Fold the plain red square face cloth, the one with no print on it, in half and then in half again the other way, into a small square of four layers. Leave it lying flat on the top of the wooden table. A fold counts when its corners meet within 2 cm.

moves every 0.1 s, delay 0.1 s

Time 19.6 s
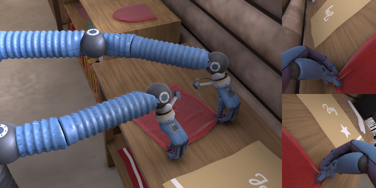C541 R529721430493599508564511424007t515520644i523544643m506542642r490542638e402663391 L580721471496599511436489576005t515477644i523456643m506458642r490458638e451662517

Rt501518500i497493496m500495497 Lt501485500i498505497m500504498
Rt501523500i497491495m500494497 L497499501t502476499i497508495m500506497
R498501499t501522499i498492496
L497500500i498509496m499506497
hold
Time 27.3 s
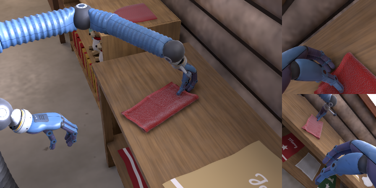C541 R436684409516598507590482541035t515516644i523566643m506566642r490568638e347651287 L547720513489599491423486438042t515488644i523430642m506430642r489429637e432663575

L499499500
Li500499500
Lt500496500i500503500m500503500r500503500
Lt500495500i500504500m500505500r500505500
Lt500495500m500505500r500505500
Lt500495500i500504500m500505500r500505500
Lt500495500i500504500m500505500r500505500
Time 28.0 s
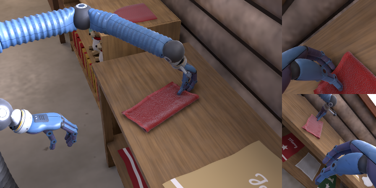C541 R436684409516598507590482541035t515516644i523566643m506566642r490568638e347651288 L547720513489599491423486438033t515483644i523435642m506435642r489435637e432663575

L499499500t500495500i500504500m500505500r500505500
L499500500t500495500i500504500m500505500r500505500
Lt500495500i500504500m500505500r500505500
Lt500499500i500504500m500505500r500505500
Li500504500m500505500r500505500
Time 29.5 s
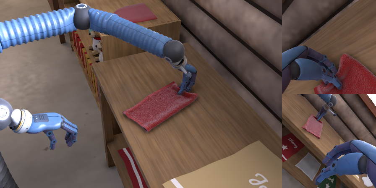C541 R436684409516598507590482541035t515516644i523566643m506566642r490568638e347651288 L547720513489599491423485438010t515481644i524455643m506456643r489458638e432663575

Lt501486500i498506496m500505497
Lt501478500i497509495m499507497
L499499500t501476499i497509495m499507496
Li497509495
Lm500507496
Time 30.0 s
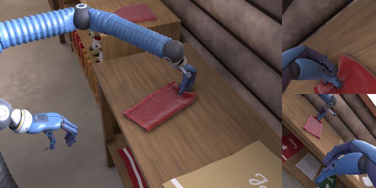C541 R436684409516598507590482541035t515516644i523566643m506566642r490568638e347651288 L547720512489599491423485438006t514478644i523457642m506457642r489458638e432663575

hold
Li497510495
L498496499501500499500
L496487497504500495500
L492475495507500491500
L485463489509501488500
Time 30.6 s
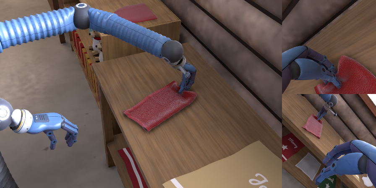C541 R436684409516598507590483541035t515516644i523566643m506566642r490568638e347651288 L546716512495600496422493438005t514477644i522456642m507457643r489458638e431662577

L479458483511501487500
L472460477511501487500t502478499i498511495e499487501
L467466474511501487500
L463473470510501487500
L460482468510501487500i496512494
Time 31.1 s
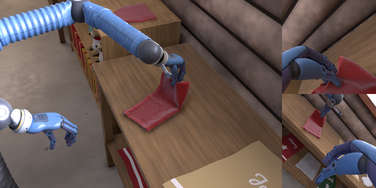C541 R436684409516598507590482541035t515516644i523566643m506566642r490568638e347651288 L533698501519597515423524441005t515476644i524455643m507456643r489458638e429656579

L459488466510501487500t501478499e506497491
L458493465510501488500i496513494e509497486
L458501465510501488500e511502483
L459509467510501488500e513506479
L461519469507500491500e514509476
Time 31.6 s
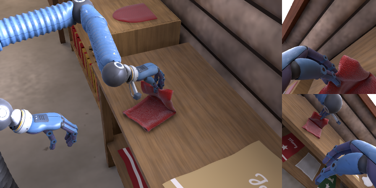C541 R436684409516598507590482541035t515516644i523566643m506566642r490568638e348651288 L513696484542586530431552450004t515475644i523455643m507456644r489458638e433656574

L465525472505500495500e514512475
L473529478502500498500e511506480
L480531484e510499480
L488526491e507498485
L492520494e505502490
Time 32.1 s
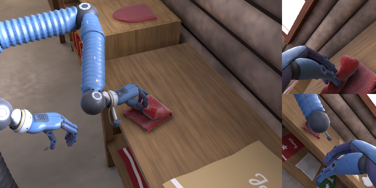C541 R436684409516598507590482541035t515516644i523566643m506566642r490568638e348651288 L500711474546582534434557452004t515475644i523455643m507456644r489458638e438657565

L496510498
L498503499
hold
hold
hold
hold
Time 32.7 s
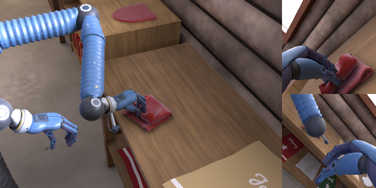C541 R436684409516598507590482541035t515516644i523566643m506566642r490568638e348651288 L500714474546582534433557452004t515475644i523455643m507456644r489458638e438658564

L498495499
L498492499t501486500i499506496m499501497r500494501e502494495
L497487498t501499501i500490499m499488499r500488500e502489495
L495483496499500501500t500508500i500482499m499480498r500475502e501488497
L493475494497500505500t500512500i499483499m500482499r500481500e499489501
L491468493494501508500t500510499i499487499m500489499r500489499e497489504
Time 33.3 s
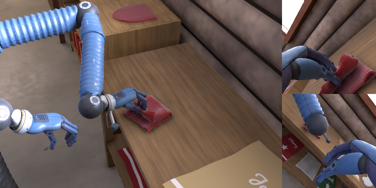C541 R436684409516598507590482541035t515516644i523566643m506566642r490568638e348651288 L498709473545583533433555451022t515478645i523441642m506440642r489439639e438652564

L487464491493503510500t500504499i500495500m500496500e496489507
L485463490492505512500e495487508
L485464489493508512500t500499500
L486467489493509510500
L488475492495508508500m500501500
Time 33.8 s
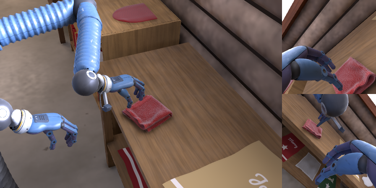C541 R436684409516598507590482541035t515516644i523566643m506566642r490568638e348651288 L491692467530594518419535452035t515483644i523433642m506433642r489433637e435646569

L491483494497507507500
L495490496498504504500
hold
hold
hold
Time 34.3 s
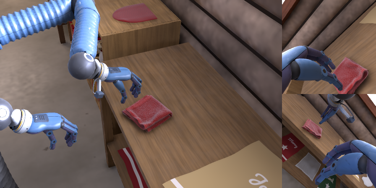C541 R436684409516598507590482541035t515516644i523566643m506566642r490568638e348651288 L488687465523597512413526457035t515483644i523433642m506434642r489433637e434645571

hold
hold
hold
hold
hold
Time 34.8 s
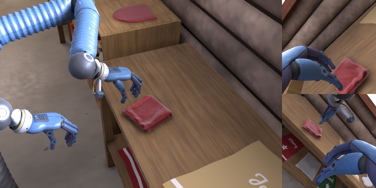C541 R436684409516598507590482541035t515516644i523566643m506566642r490568638e348651288 L488687465523597512413526457035t515483644i523433642m506434642r489433637e434645571

hold
hold
hold
hold
hold
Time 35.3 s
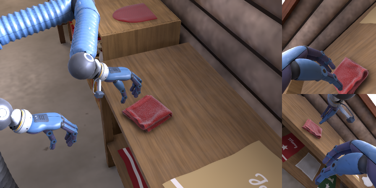C541 R436684409516598507590482541035t515516644i523566643m506566642r490568638e348651288 L488687465523597512413526457035t515483644i523433642m506434642r489433637e434645571

done
